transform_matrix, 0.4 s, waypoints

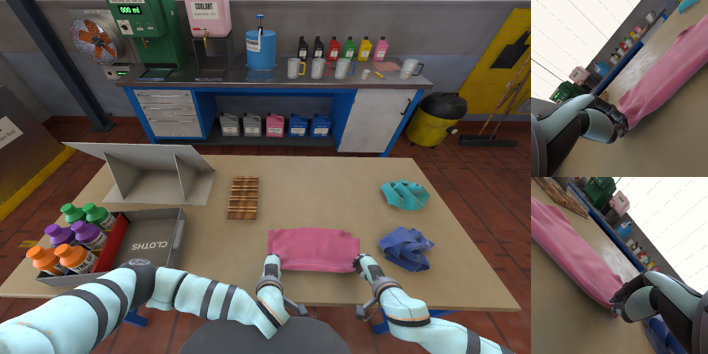R 307 -279 873, 31 -1 -95, 95 0 31, 0, tips 11 39 102, 18 44 105, 4 47 105. L 310 -23 873, 31 0 -95, -95 1 -31, 0, tips 13 -42 102, 19 -47 105, 4 -39 101. Base. Head 0 45. Camera 84 -2 1504, 69 0 -72, 0 -100 0
right matrix: 0.006 0.952 0.307 0.307 1.000 -0.004 -0.006 -0.279 -0.005 0.307 -0.952 0.873; gripper: 0.000; thumb: 0.011 0.039 0.102; index: 0.018 0.044 0.105; middle: 0.004 0.047 0.105
left matrix: -0.011 -0.951 0.310 0.310 -1.000 0.013 0.002 -0.023 -0.006 -0.310 -0.951 0.873; gripper: 0.000; thumb: 0.013 -0.042 0.102; index: 0.019 -0.047 0.105; middle: 0.004 -0.039 0.101
base: 0.000 0.000 0.000
head: 0.001 0.785

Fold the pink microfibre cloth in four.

right matrix: 0.006 0.952 0.307 0.302 1.000 -0.004 -0.007 -0.278 -0.006 0.307 -0.952 0.872; thumb: 0.017 0.067 0.084; index: 0.016 0.023 0.092; middle: 0.004 0.035 0.099
left matrix: -0.011 -0.951 0.308 0.305 -1.000 0.012 0.003 -0.023 -0.006 -0.308 -0.951 0.872; thumb: 0.018 -0.069 0.083; index: 0.016 -0.024 0.092; middle: 0.004 -0.035 0.099
